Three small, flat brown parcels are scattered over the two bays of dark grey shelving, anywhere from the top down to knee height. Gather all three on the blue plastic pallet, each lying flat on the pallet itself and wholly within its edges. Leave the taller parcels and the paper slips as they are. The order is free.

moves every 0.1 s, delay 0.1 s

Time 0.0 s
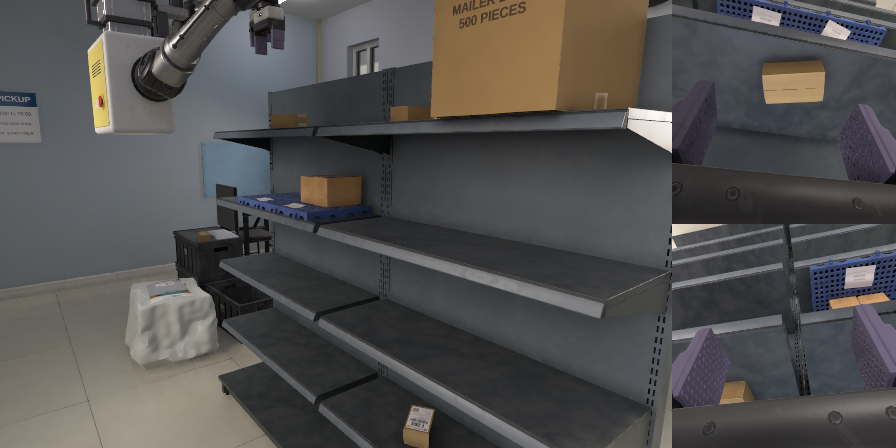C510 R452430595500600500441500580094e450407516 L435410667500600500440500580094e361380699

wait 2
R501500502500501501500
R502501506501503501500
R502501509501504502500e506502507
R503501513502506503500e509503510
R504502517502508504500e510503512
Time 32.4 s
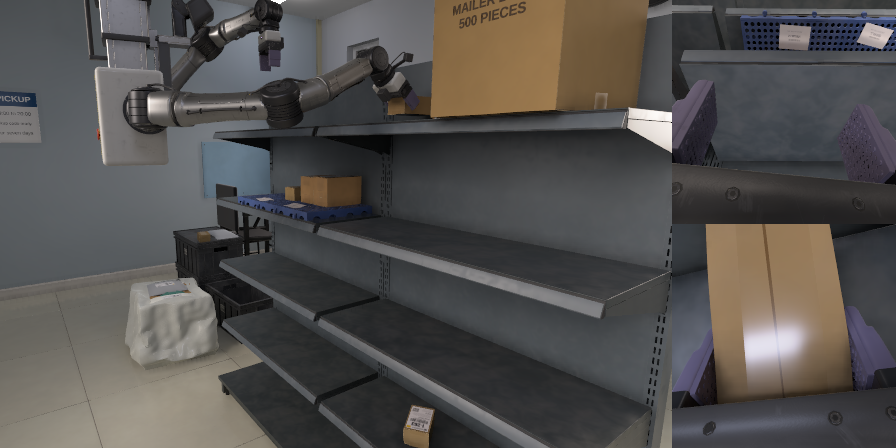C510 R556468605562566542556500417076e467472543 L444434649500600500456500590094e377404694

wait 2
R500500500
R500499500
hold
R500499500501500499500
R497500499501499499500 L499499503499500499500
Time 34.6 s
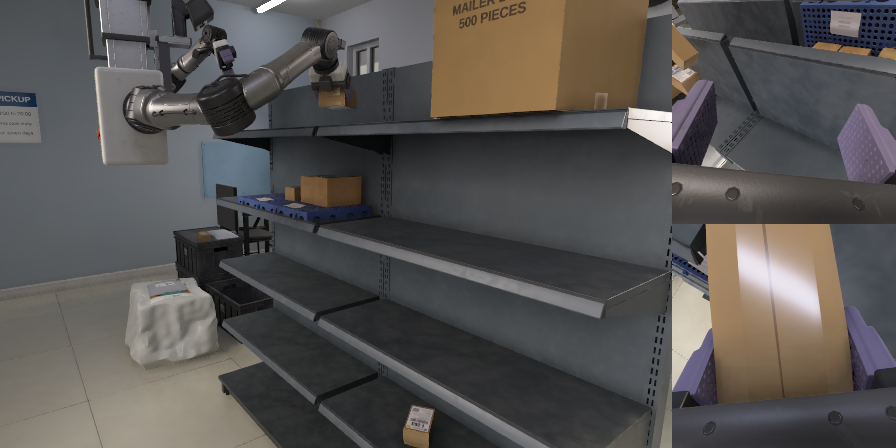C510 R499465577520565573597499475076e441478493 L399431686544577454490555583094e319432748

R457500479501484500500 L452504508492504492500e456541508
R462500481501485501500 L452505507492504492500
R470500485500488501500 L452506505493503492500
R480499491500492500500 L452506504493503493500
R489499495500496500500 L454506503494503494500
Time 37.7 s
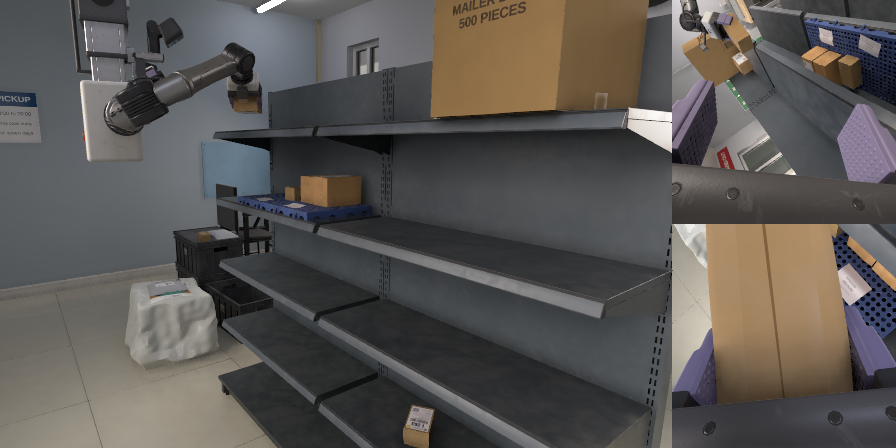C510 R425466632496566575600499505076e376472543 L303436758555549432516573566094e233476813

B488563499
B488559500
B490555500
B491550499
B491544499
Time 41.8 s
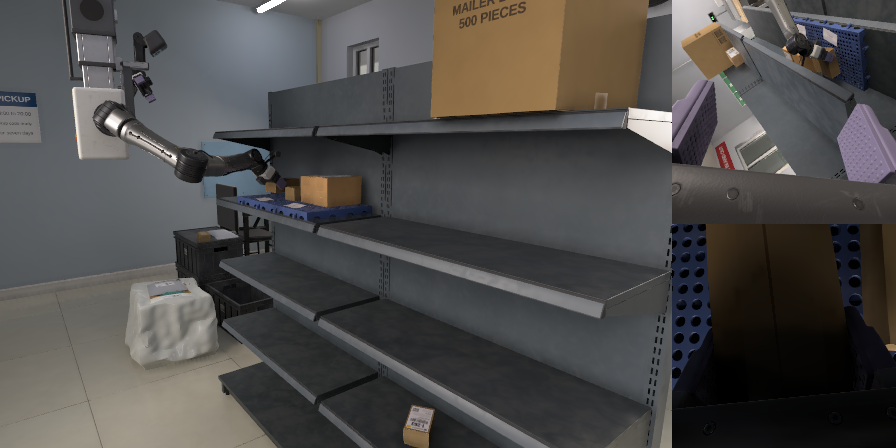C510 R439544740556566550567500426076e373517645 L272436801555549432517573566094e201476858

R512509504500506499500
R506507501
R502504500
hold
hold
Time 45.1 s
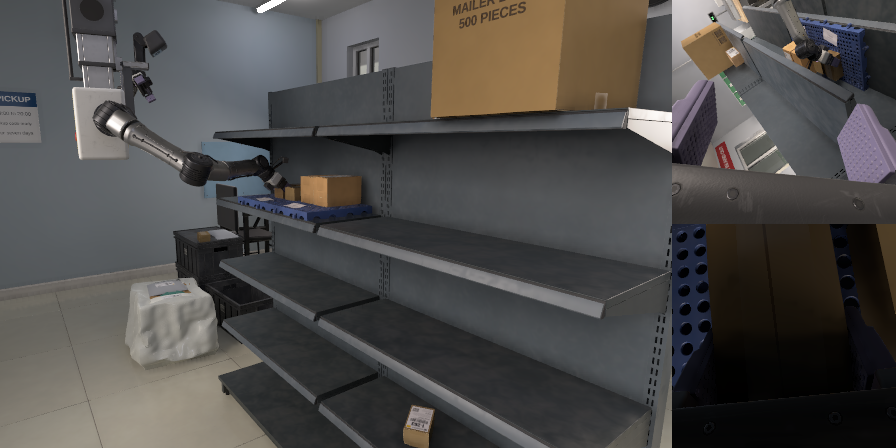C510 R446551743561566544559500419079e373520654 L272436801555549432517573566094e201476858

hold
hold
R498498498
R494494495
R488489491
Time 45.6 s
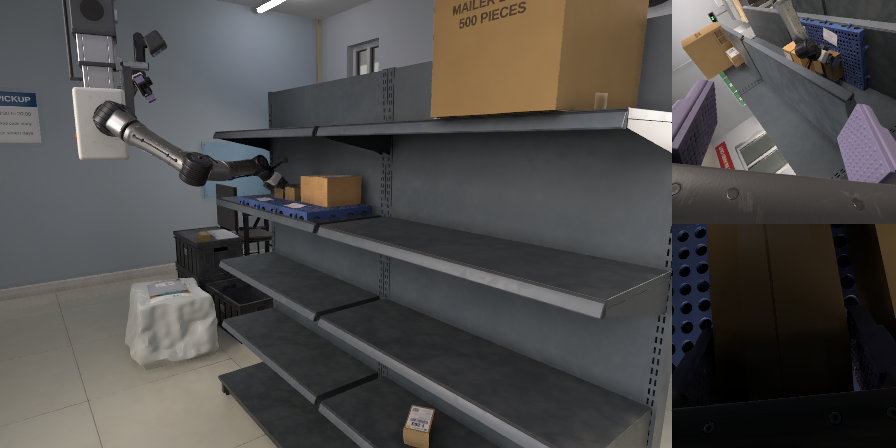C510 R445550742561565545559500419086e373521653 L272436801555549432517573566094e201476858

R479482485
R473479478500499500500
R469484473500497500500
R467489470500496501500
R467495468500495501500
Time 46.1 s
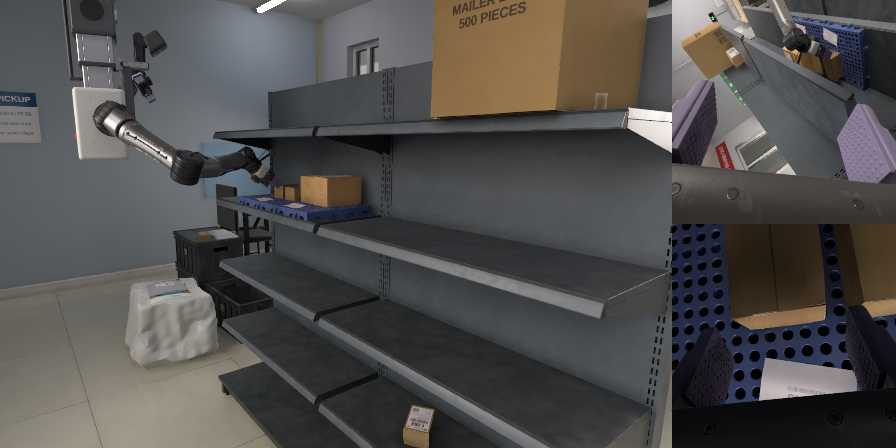C510 R431541731560565546561500421086e370518638 L272436801555549432517573566094e201476858

R467498468500494500500e484486456
R466500468500493500500
R466500468500493501500
R465500468500493501500
R465500469500493500500
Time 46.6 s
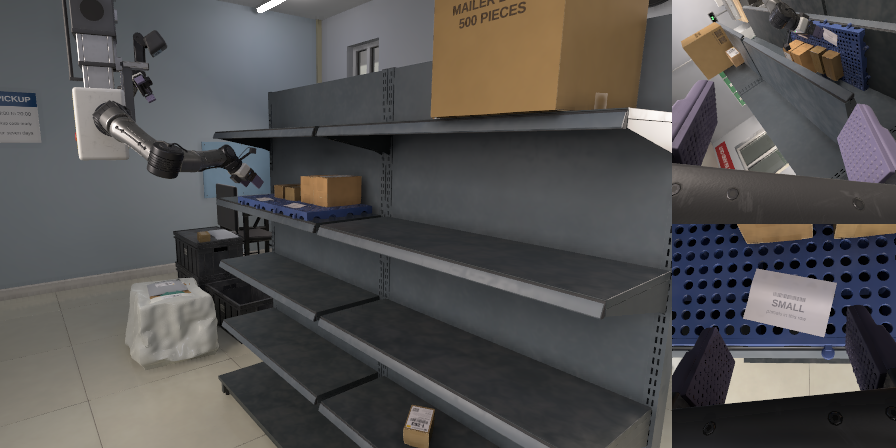C510 R413540714554566553570500428086e361511615 L272436801555549432517573566094e201476859

R465501470500493500500
R470501475500494500500
R484500487
R496500497
hold
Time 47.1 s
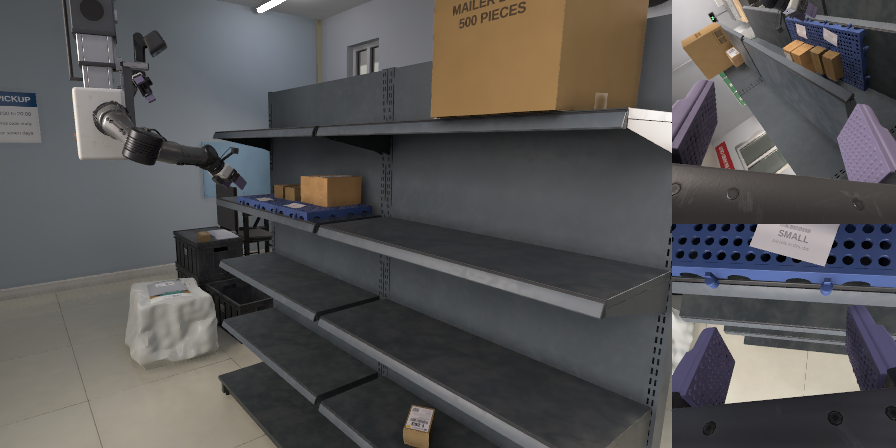C510 R399540702549565557576500435086e350500599 L272436801555549432517573566094e201476859

hold
hold
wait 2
R500501500
hold
hold
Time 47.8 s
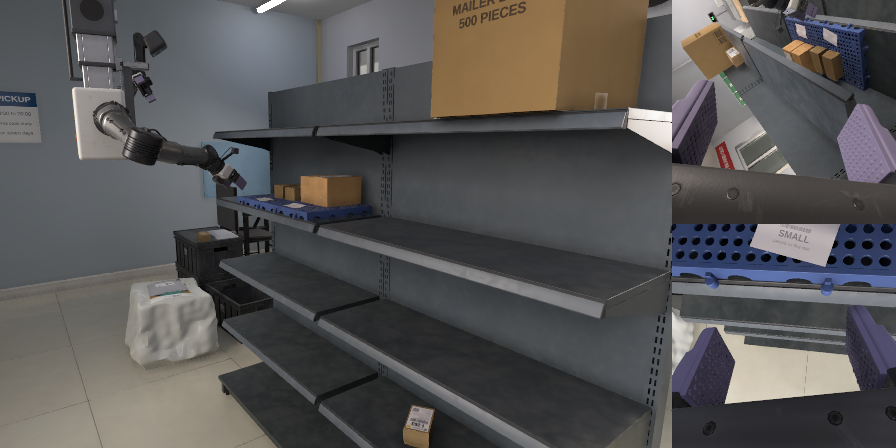C510 R399540702549565557576500435086e350500599 L272436801555549432517573566094e201476859

hold
R498500499
R495499497
R492499494500499500500
R491499493500498500500
R493500494
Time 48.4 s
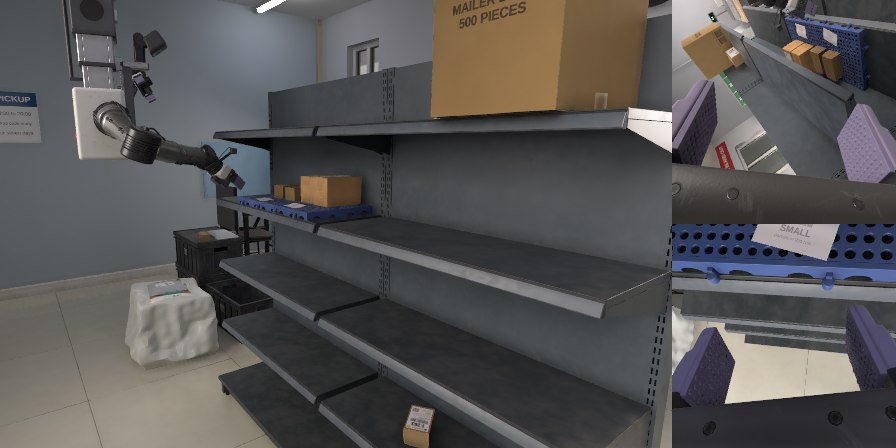C510 R397540701549566558576500435086e349498597 L272436801555549432517573566094e201476859

R495500497
R498500498
hold
hold
hold
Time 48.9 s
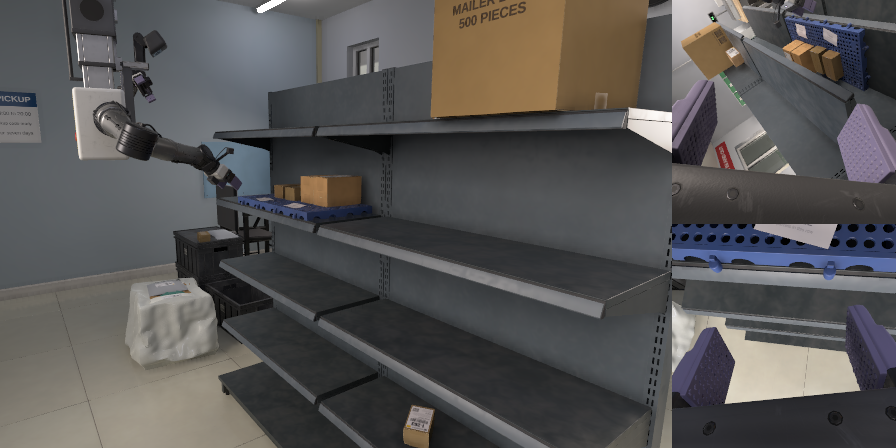C510 R395540699548566558577500436086e348496595 L272436801555549432517573566094e201476859

hold
B500497500
B501493499
B503487499
R501499500 B504482499
B504477498
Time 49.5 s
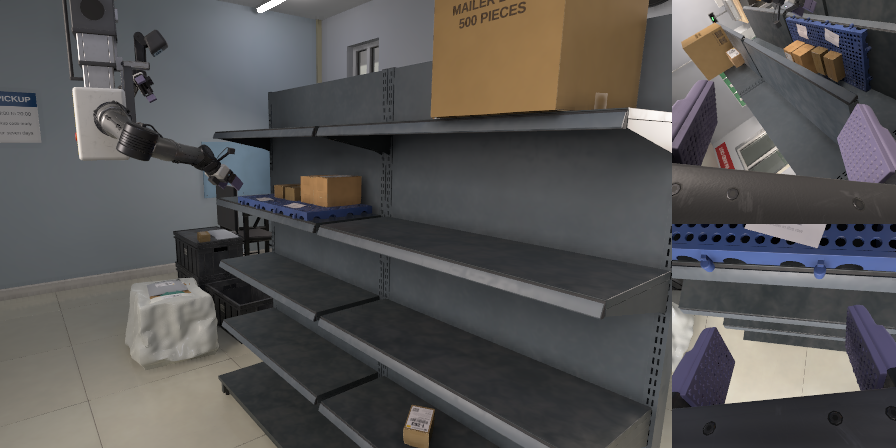C510 R397540695548565558577500436086e349496593 L275436797554549432517573566094e203476856

B505472498
B507467498
B508462497
B508458496
B509454496
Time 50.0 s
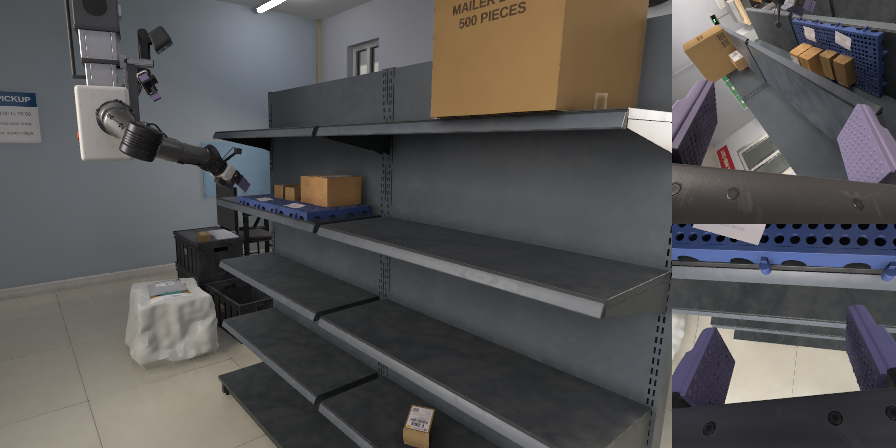C510 R408540680549565558576500435086e358496579 L286436783554549431517573566094e214476843

B510450496
B511446496
B513443496
B513440496
B513437495
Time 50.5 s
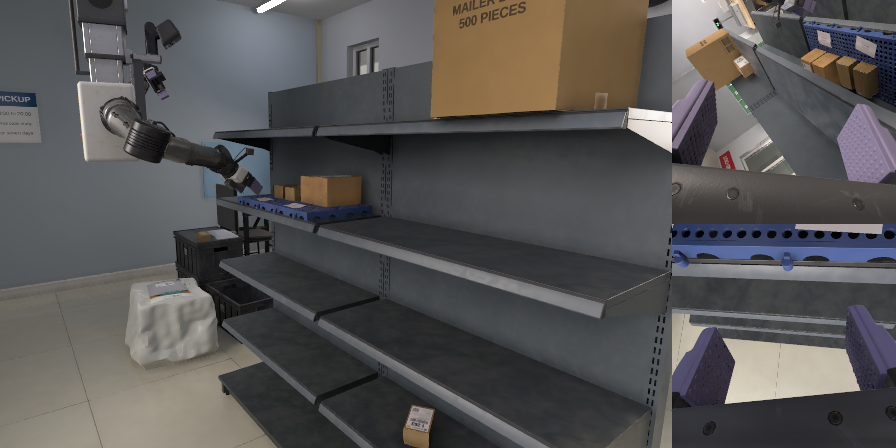C510 R425540653550565557575500434086e373496554 L305436758553549430518573565094e233476821

B515435495
B516433495
B516431494
B516430494
B516429495
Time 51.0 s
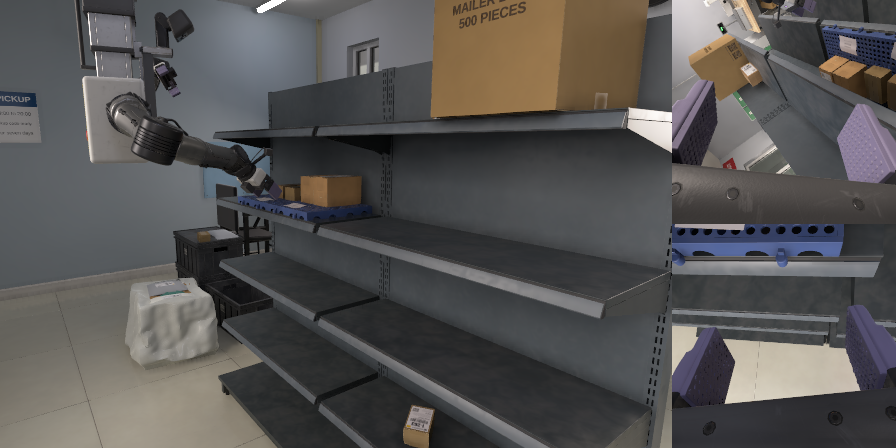C510 R447540620551566556574500433086e393496522 L329436727551549429520573565094e258476792

B517429495
B518429494
B518430494
B518430495
B518431495
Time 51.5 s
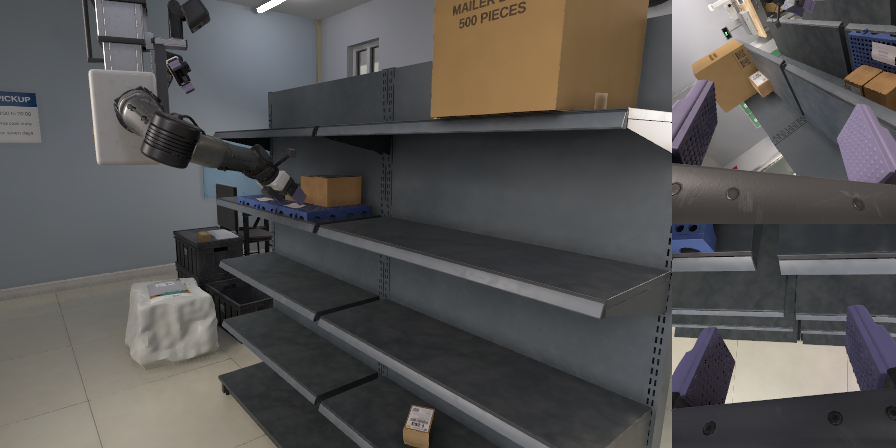C510 R470540584552565555573500431086e414496488 L355436695550549428521573565094e285476760

B518433495
B518434494
B517437495
B517439495
B517442496
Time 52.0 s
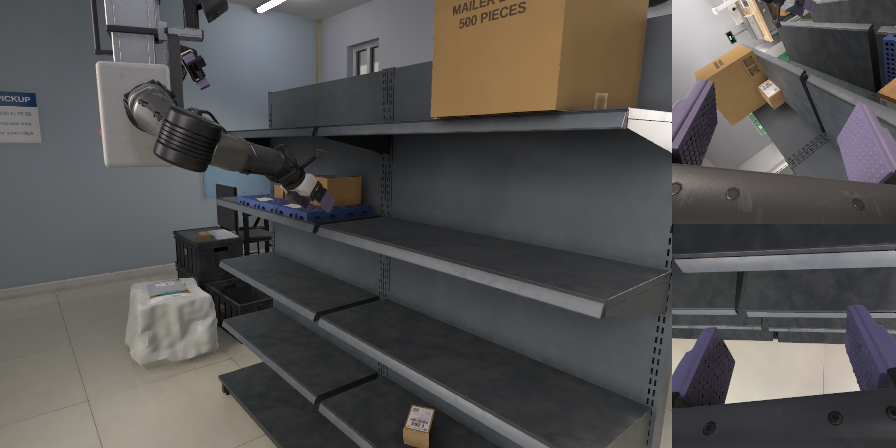C510 R492540551553565554571500430086e434496455 L379436664548549427522573564094e310476731

B516446496
B515449496
B514453496
B513457496
B511461497
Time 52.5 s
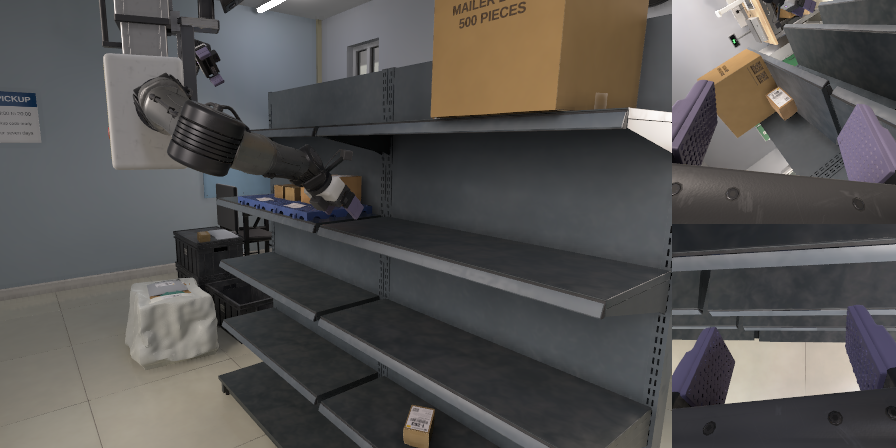C510 R509540525554565553570500429086e450496430 L398436639547549427524573564094e331476706

B510465497
B510470498
B508475498
B506480498
B505485499
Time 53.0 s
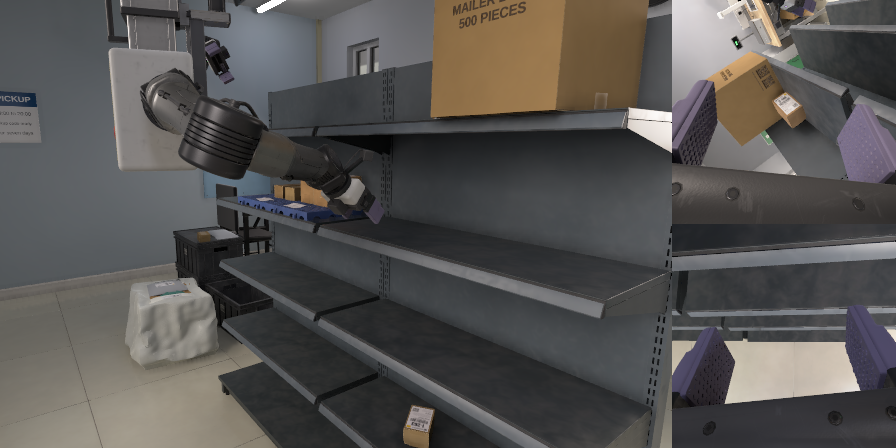C510 R519540510554565552569500428086e460496413 L409436625546549426524573564094e344476691

B503490499
B501495500
hold
hold
hold
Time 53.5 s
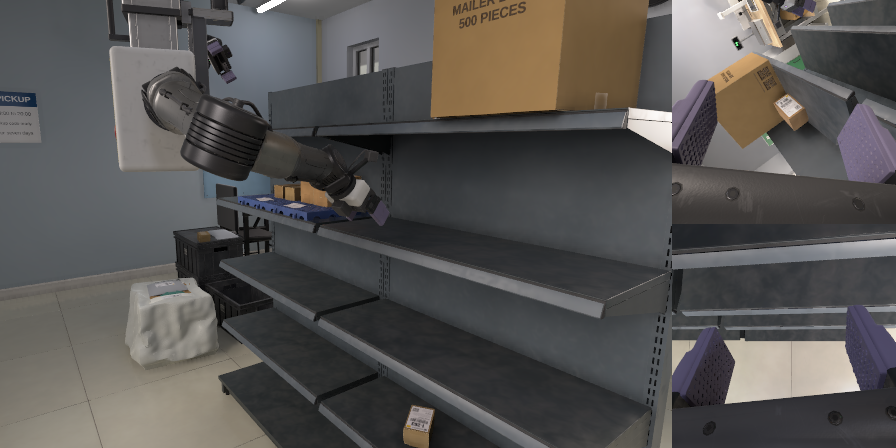C510 R521540506554565552569500428086e463496409 L411436622546549426524573564094e347476687

hold
hold
R500503500 L500503500
R500507500e500507500 L500507500e500507500
R500512500e500513500 L500512500e501512500
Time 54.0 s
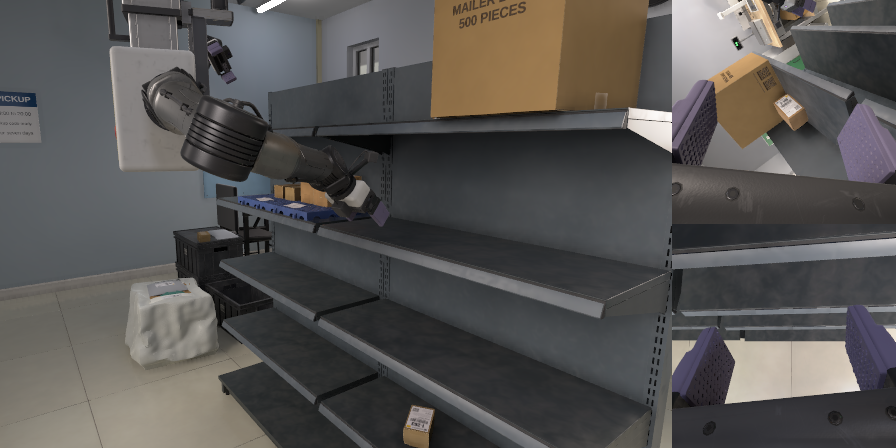C510 R521541506555566552569500428086e462496409 L411437622546549426524573564094e347476687

R500516500e500517500 L500516500e501516500
R500520500e500519500 L500520500e500519500
R500524500e500522500 L500524500e498523499
R500524500e500523500 L500524500e498524499
R500524500e500523500 L500524500e499524500
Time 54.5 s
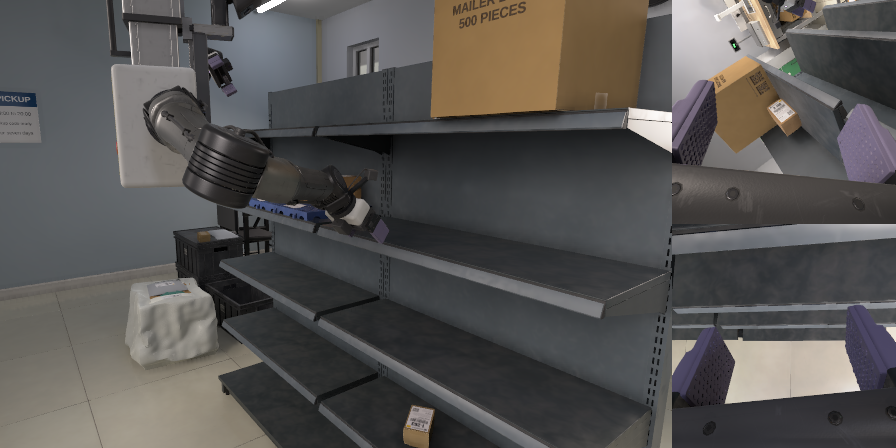C510 R521552507554566552569500428086e463506409 L411448622546549426524573564094e346486687

R500522500e500522500 L500522500e500522500
R500521500e500521500 L500520500e500521500
R500521500e500520500 L500520500e500520500
R500520500e500520500 L500520500e500520500
R500520500e500520500 L500520500e500520500
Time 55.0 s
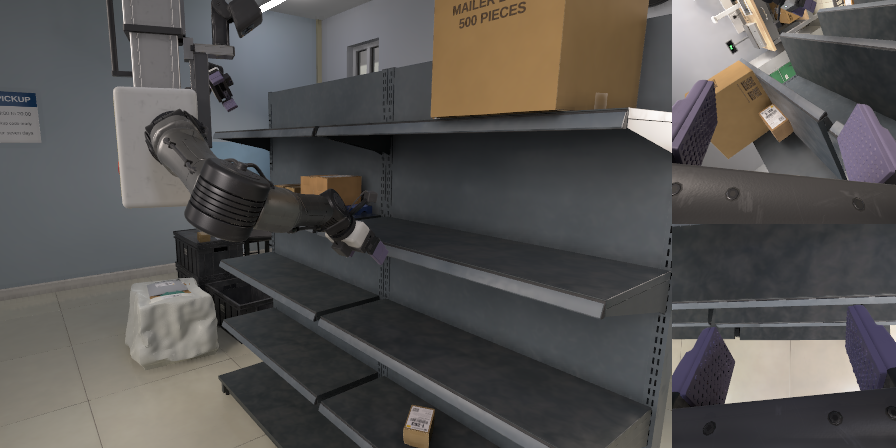C510 R521564507555565552569500428086e463518409 L411460622546549426524573563094e346498687

R500519500e500520500 L500519500e501520500
R500518500e500519500 L500519500e501519500
R500520500e500520500 L500520500e500520500
R500520500e500520500 L500520500e500520500
R500519500e500519500 L500519500e500519500
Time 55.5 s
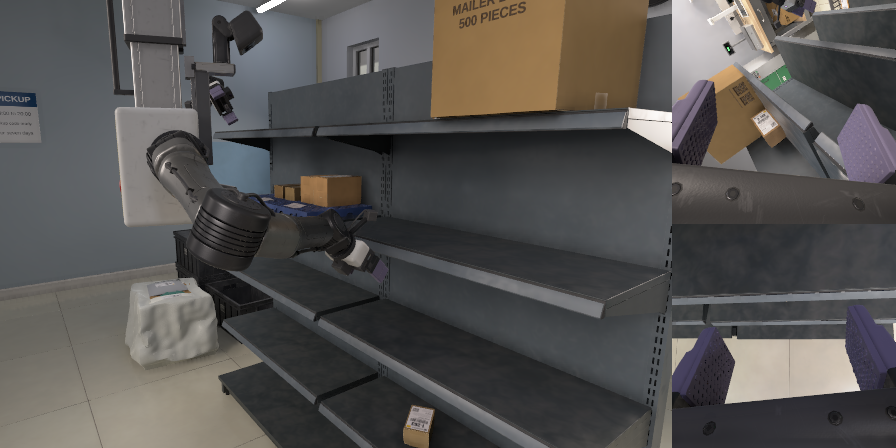C510 R521575507555566552569500428086e463529409 L411471622546549426524573564094e346509687

R500518500e500518500 L500518500e500518500
R500519500e500519500 L500519500e500519500
R500520500e500520500 L500520500e500520500
R500520500e500520500 L500520500e500520500
R500519500e500519500 L500519500e500519500
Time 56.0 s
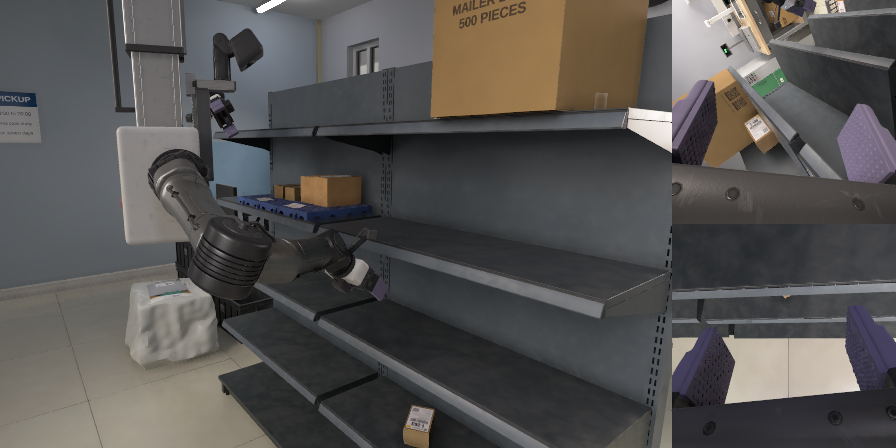C510 R521586507555566552569500428086e463540409 L411482622546549426524573563094e346520687

R500518500e500518500 L500518500e500518500
R500517500e500518500 L500517500e500517500
R500518500e500519500 L500518500e500518500
R500520500e500519500 L500519500e500520500
R500518500e500518500 L500518500e500519500
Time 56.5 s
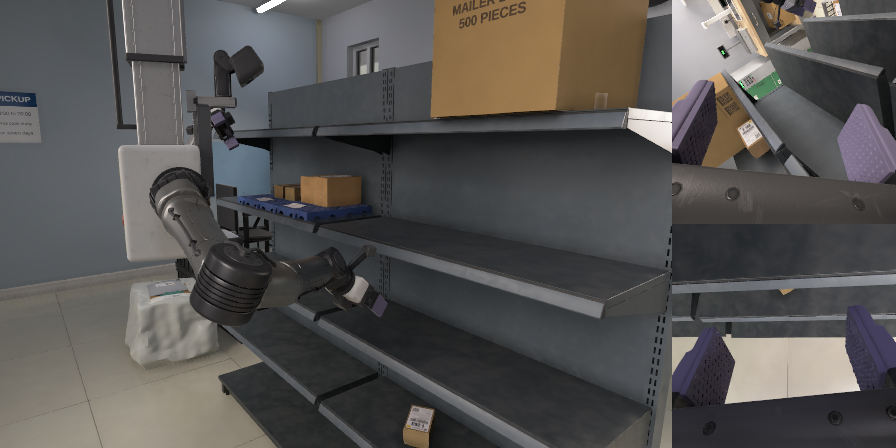C510 R521596507555566552569500428086e463550409 L411492622546549426524573563094e346530687

R500515500e500517499 L500516500e501516500
R500512500e500515499 L500512500e503514501
R500508500e500510499 L500507500e503509501
hold
hold
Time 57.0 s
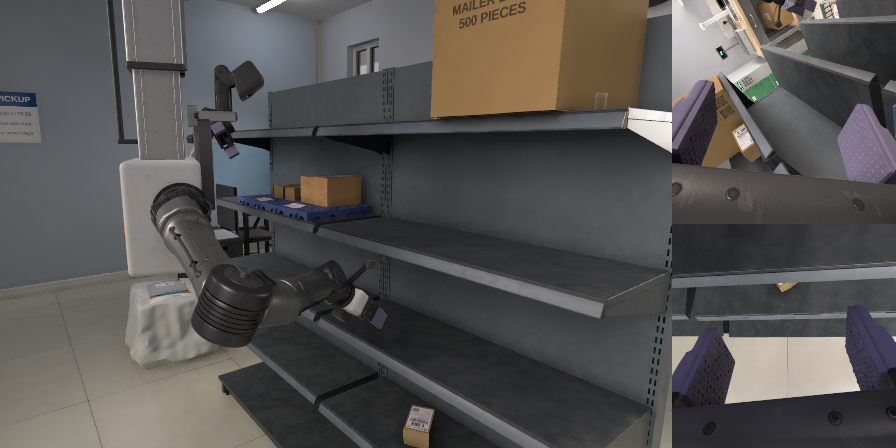C510 R521602507555565552569500428086e463558409 L411498622546549426524573563094e347538688

L500501500
hold
hold
hold
R500503500e500503500 L500503500e500503500
R500507500e500507500 L500508500e500508500
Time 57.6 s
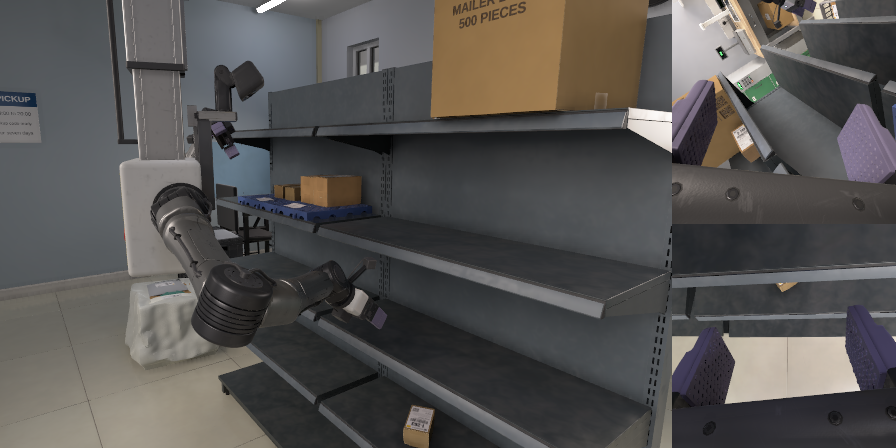C510 R521603507555565552569500428086e463558409 L411499622546549426524573564094e347538688

R500512500e500512500 L500512500e500512500
R500516500e500516500 L500516500e500516500
R500521500e500520500 L500520500e499520500
R500524500e500522500 L500524500e498523499
R500526500e499523500 L500526500e497525499
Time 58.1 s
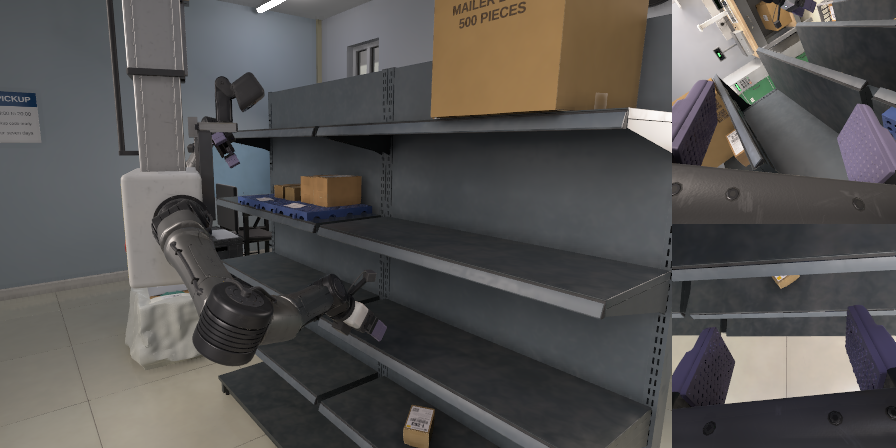C510 R522611507555566552569500428086e463566409 L411508622546549426524573564094e347545687

R500522500e499520500 L500521500e499521499
R500516500e500516500 L500515500e500516500
R500514500e500516499 L500515500e501515500
R500519500e500519499 L500520500e500520500
R500521499e500520500 L500521500e500521500
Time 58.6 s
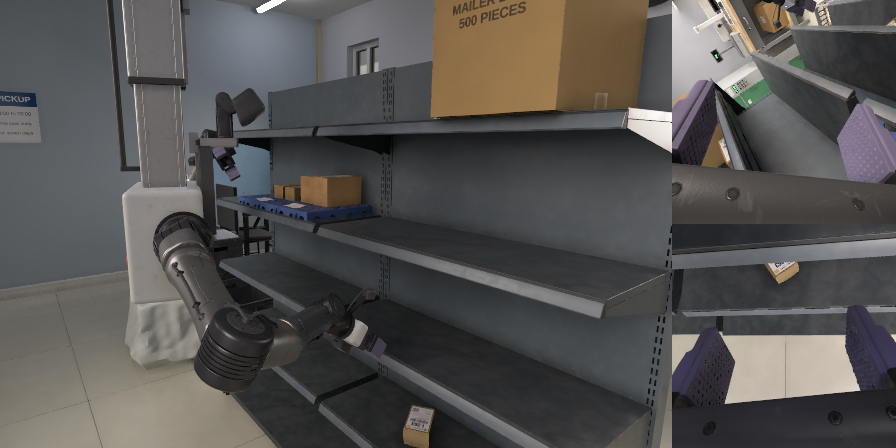C510 R521622507555565552569500428086e463576409 L411518622546549426524573564094e346556687

R500521500e500520500 L500520500e500520500
R500519500e500519500 L500519500e500519500
R500519500e500519500 L500519500e500519500
R500519500e500519500 L500519500e500519500
R500518500e500519500 L500518500e500518500
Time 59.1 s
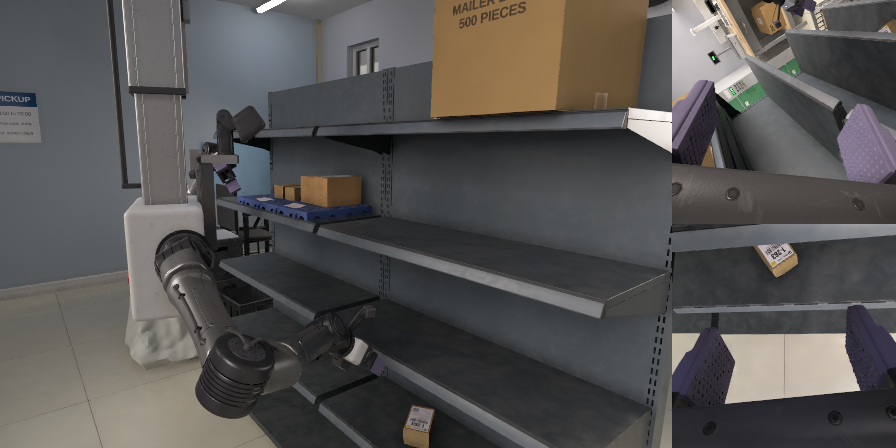C510 R521633506555566552569500428086e463587409 L411530622546549426524573564094e346568687

R500518500e500519500 L500518500e500519500
R500520500e500520500 L500520500e500520500
R500521500e500520500 L500521500e500521500
R500520500e500520500 L500520500e500520500
R500519500e500520500 L500519500e500519500
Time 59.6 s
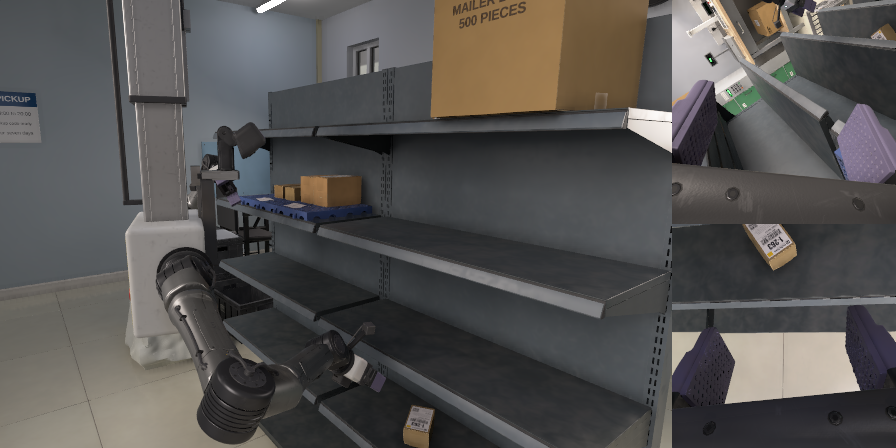C510 R521644506555566552569500428086e463598409 L411540622546549426524573563094e346578687

R500519500e500520500 L500519500e500519500
R500520500e500520500 L500520500e500520500
R500520500e500520500 L500520500e500521500
R500519500e500520500 L500519500e500520500
R500520500e500520500 L500520500e500520500
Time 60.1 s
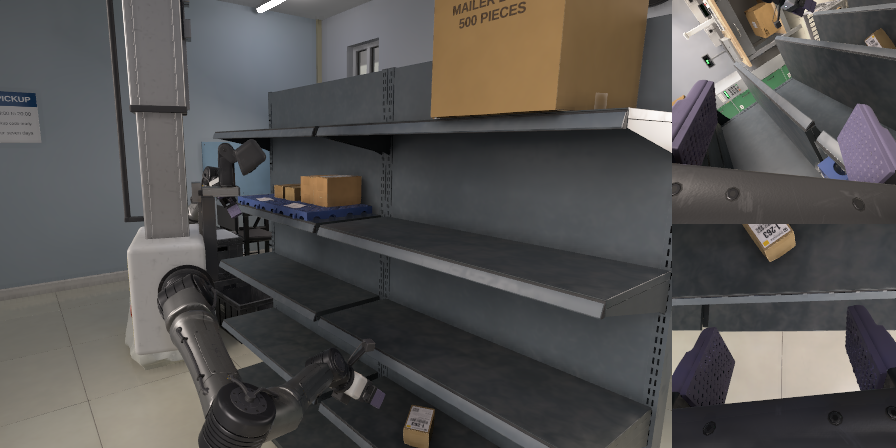C510 R521655506555566552569500428086e463609409 L411551622546549426524573563094e346589687

R500520500e500520500 L500520500e500520500
R500518500e500519500 L500518500e501519500
R500514500e500516499 L500513500e503515501
R500509500e500511499 L500509500e502510501
Le500505501
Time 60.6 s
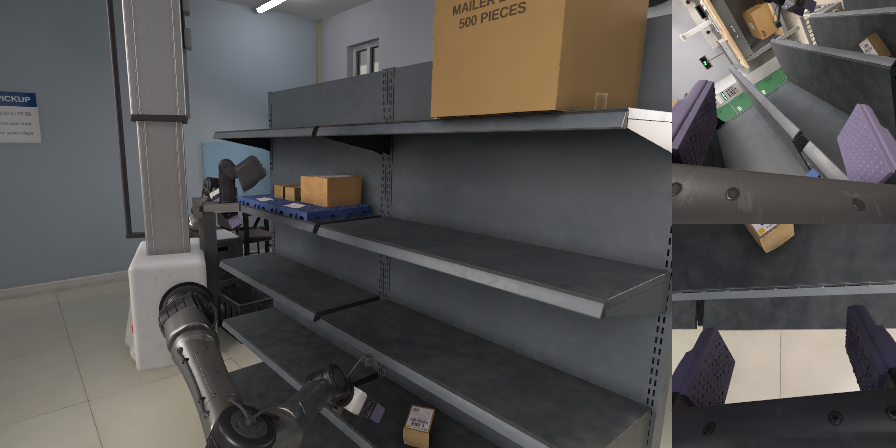C510 R521664506555565552569500428086e463619409 L411560622546549426524573563094e347599687

hold
L500501500
hold
hold
R502507502500498500508
R505514506500496500500
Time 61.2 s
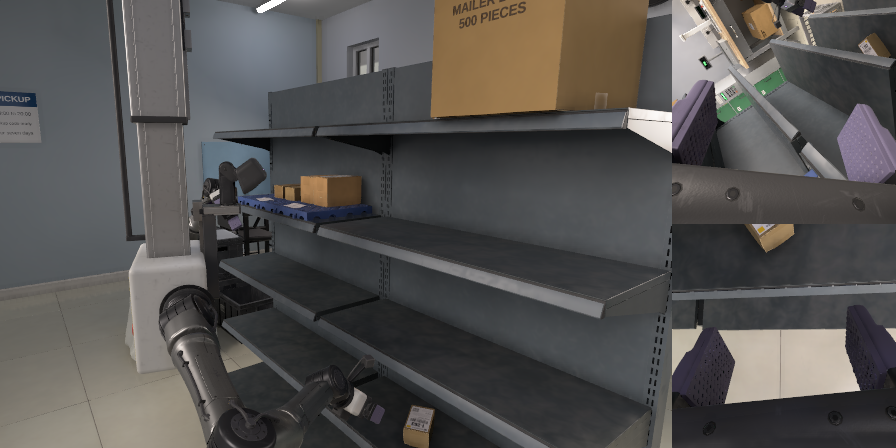C510 R522665507554565553570500428086e463621409 L411561622546549426524573563094e347600688

R510524512500493500500
R514534517500491500500
R518539521500490500500
R519540523500489500500
R521538524500488500500
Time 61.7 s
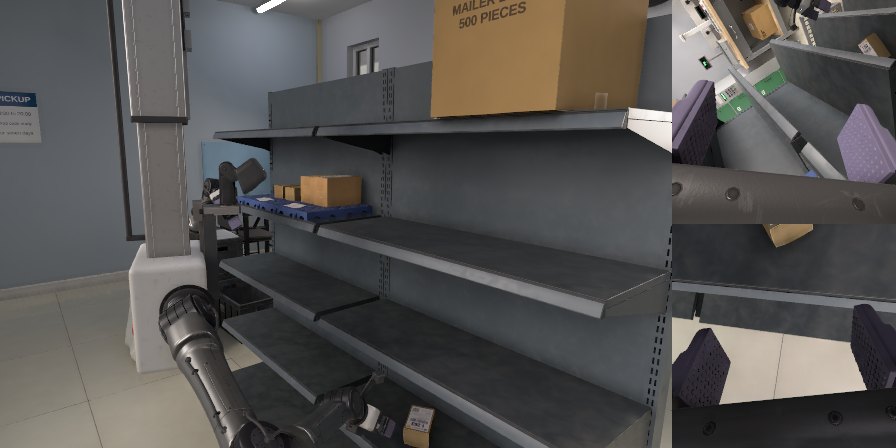C510 R529682515545566560580500440094e468632416 L411561622546549426524573564094e347600688

R523537525499489500500e526515531
R525534527499490500500e527513534
R526530529500490500500
R528526531500491500500
R530522533499493500500
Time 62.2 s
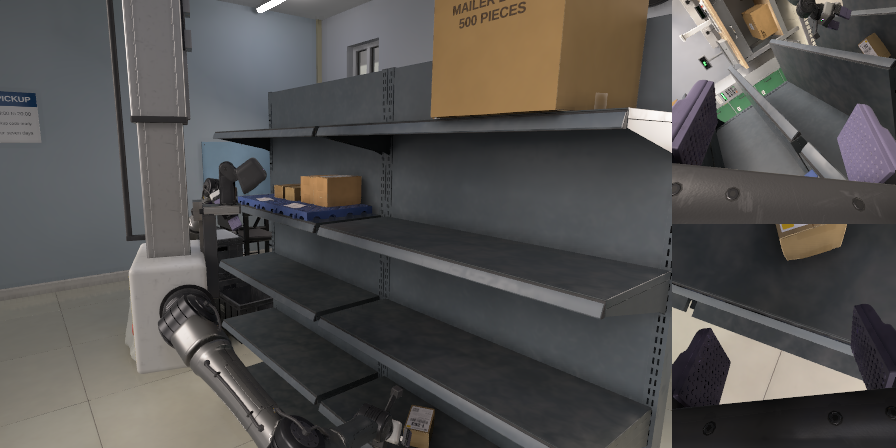C510 R542700530532566568590500457094e481641434 L411561622546549426524573564094e347600687

R531515535499494500500
R531509536500495500500
R530502533500497500500
R526498528499498500500
R518496519
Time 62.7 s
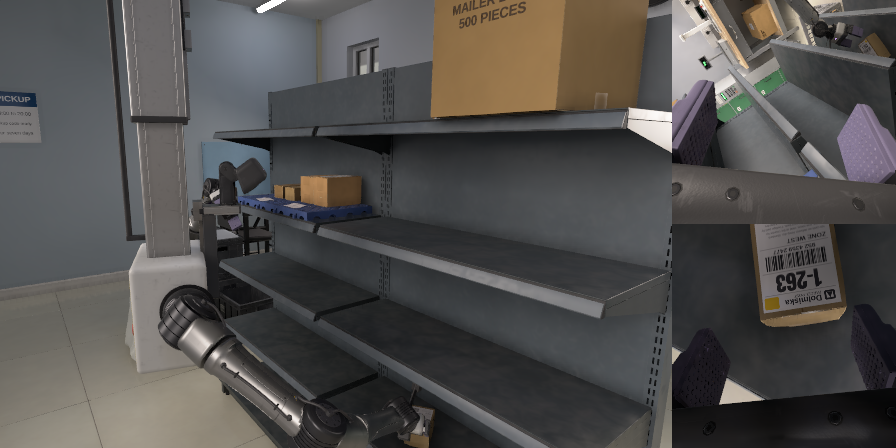C510 R559706549525566571594501466094e492648460 L411561622546549426524573564094e347600687

R510497510
R504498503
R501500500
hold
hold
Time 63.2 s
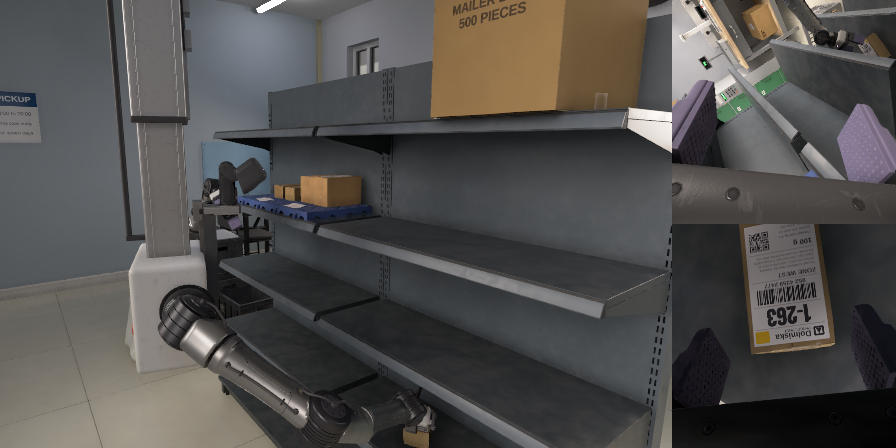C510 R563705553525567570594500467094e495648468 L411561622546549426524573563094e347600687

hold
hold
hold
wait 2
R501507503
R502514507
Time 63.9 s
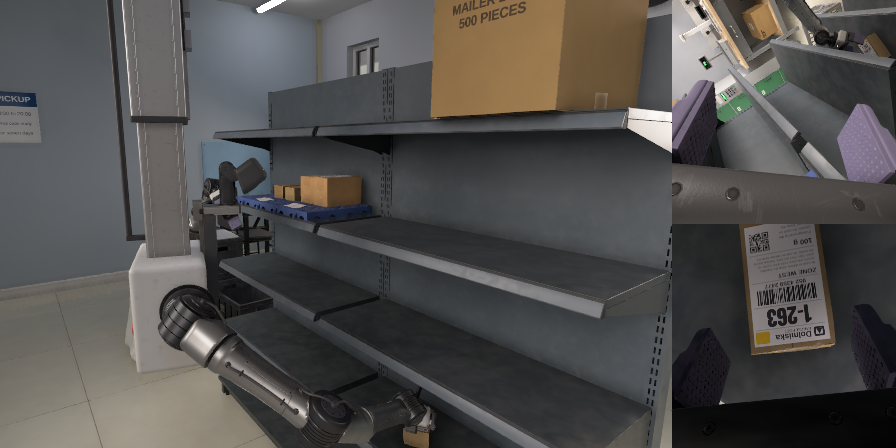C510 R563705553525567570594500467094e495648468 L411561622546549426524573563094e347600687

R504521513
R506525515501501499500
R506525514
R505521511
R503514507
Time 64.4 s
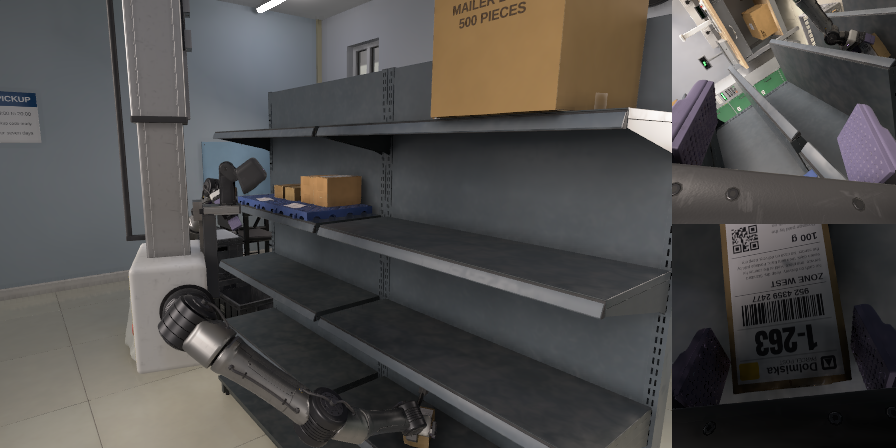C510 R565717560526566571594500466094e493654481 L411561622546549426524573564094e347600687

R502509504
hold
hold
hold
R501500500500500500495
hold
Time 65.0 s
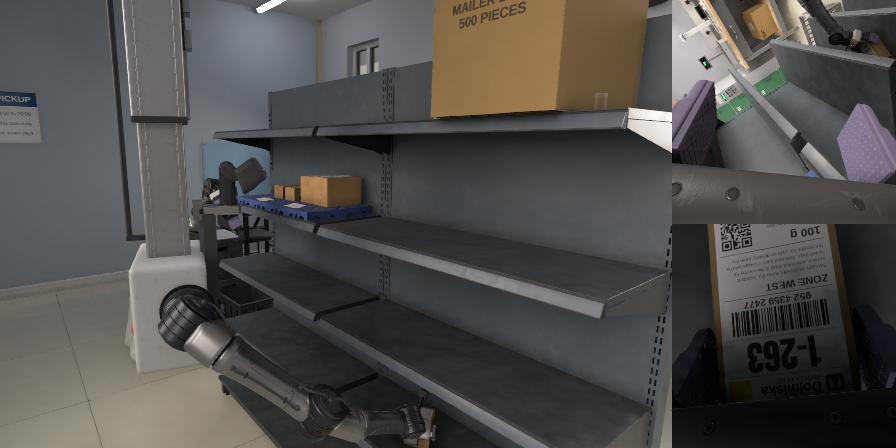C510 R566720562526566571594500466094e492656488 L411561622546549426524573564094e347600687

hold
R500500500500500500495
R500500500500500500495
R500500500500500500495
R500500500500500500495
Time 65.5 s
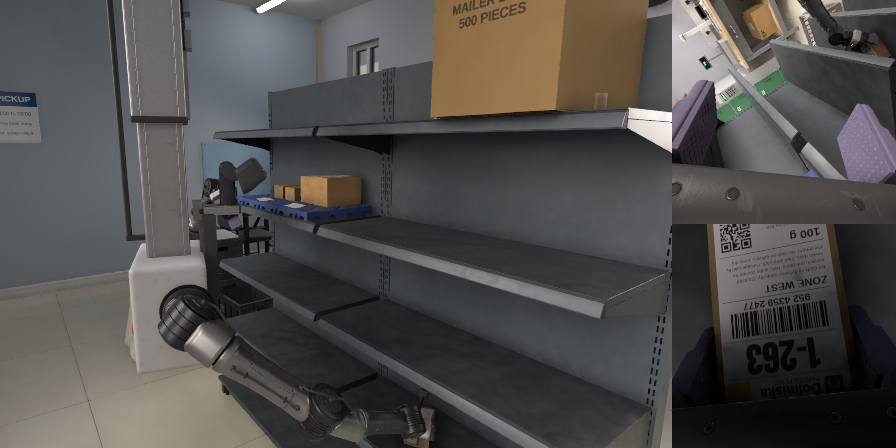C510 R566720562526566571594500466084e492656489 L411561622546549426524573564094e347600687

R500500500500500500495
R500500500500500500495
hold
R500499499500500500495
R500495500
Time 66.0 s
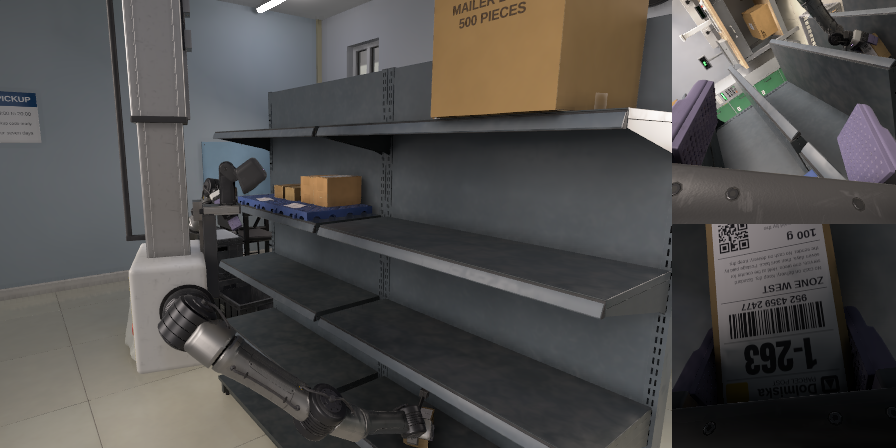C510 R566720562526566571594500466077e492656489 L411561622546549426524573564094e347600687

R500489500
R501479500
R501473499
R500477499
R499485500
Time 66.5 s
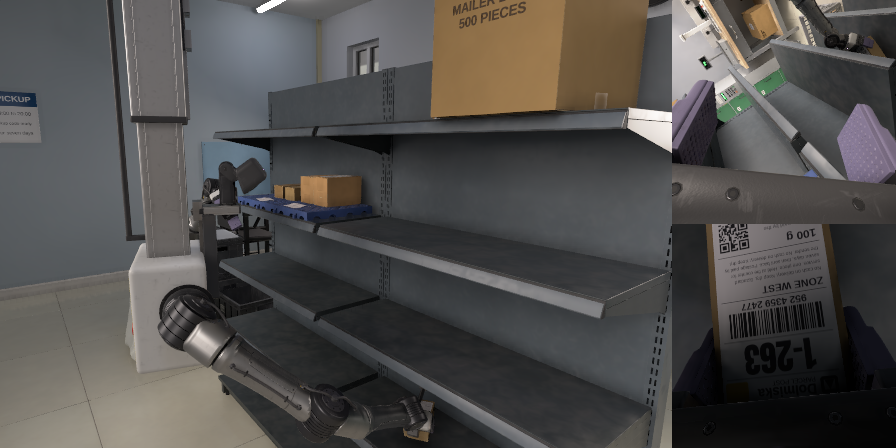C510 R566712562526566570594500466076e494652482 L411561622546549426524573564094e347600687

hold
R499498501
hold
hold
hold
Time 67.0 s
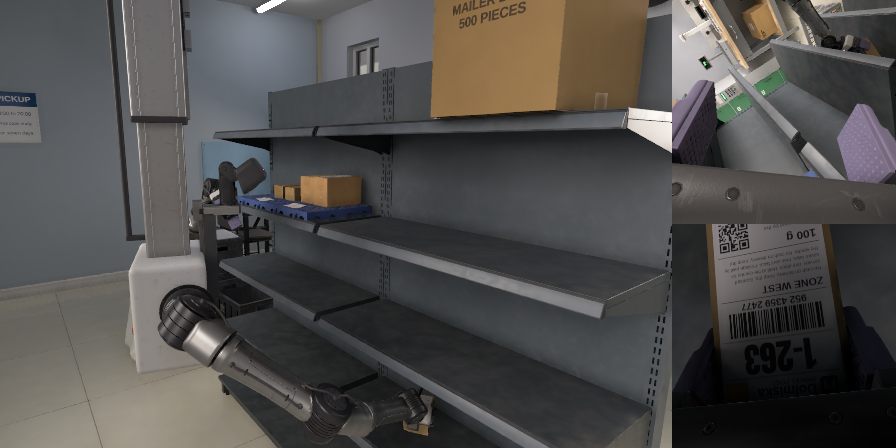C510 R566708562526566571594500466076e495650479 L411561622546549426524573564094e347600687

hold
R501499501
hold
hold
hold
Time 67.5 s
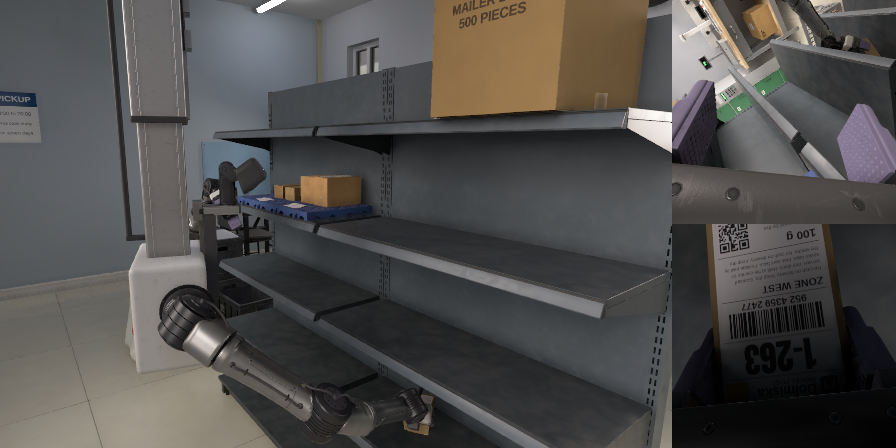C510 R566708562526566571594500466076e495650480 L411561622546549426524573564094e347600687

R494500497499498500500
R486500494499495500500
R474500488500490500500
R463499484500486500500
R457499480500484501500
